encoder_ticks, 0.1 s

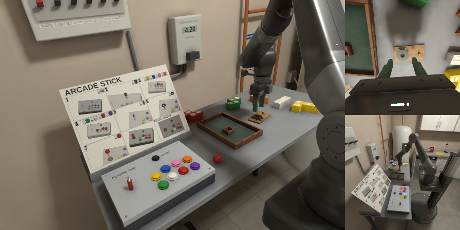R joints 27 49 83 0 48 -37, 498 -296 869, 0 1 -100, 18 -98 -1, 54. Torso joints 468. Base. Camera -24 470 1305, 77 -45 -46, -54 -84 -9
2356,2603,2997,2052,2593,1622,54,468,0,0,2048

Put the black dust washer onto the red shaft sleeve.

2355,2610,2998,2050,2583,1623,54,468,0,0,2048
